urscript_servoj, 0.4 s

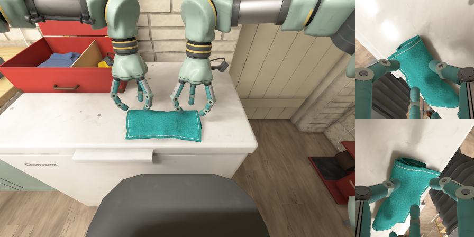R joints 115 19 -105 95 -86 100 44, 438 -41 78, -20 5 -98, -97 8 21, 55, tips 0 -36 147, 31 18 147, -30 18 147. L joints 119 27 -113 96 -86 103 23, 454 127 79, -21 -2 -98, 97 -9 -21, 56, tips 0 36 147, 31 -18 147, -31 -18 146. Torso joints 217. Base. Head 0 48. Camera 105 0 401, 66 0 -75, 0 -100 0
servoj([2.0104, 0.3275, -1.8294, 1.6516, -1.4952, 1.7530, 0.7629]) # right
rq_move(156) # right
set_thumb([0.000, -0.036, 0.147]) # right
set_index([0.031, 0.018, 0.147]) # right
set_middle([-0.030, 0.018, 0.147]) # right
servoj([2.0845, 0.4745, -1.9676, 1.6699, -1.4966, 1.7894, 0.3948]) # left
rq_move(155) # left
set_thumb([0.000, 0.036, 0.147]) # left
set_index([0.031, -0.018, 0.147]) # left
set_middle([-0.031, -0.018, 0.146]) # left
set_torso([0.217])
set_base([0.000, 0.000, 0.0000])
set_head([0.0005, 0.8386])

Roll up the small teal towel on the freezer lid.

servoj([1.9782, 0.2770, -1.8466, 1.5409, -1.4849, 1.7826, 0.6349]) # right
rq_move(146) # right
set_thumb([0.000, -0.038, 0.147]) # right
set_index([0.033, 0.019, 0.147]) # right
set_middle([-0.033, 0.019, 0.147]) # right
servoj([2.0550, 0.4718, -1.9721, 1.6400, -1.4838, 1.7888, 0.4184]) # left
rq_move(152) # left
set_index([0.032, -0.018, 0.146]) # left
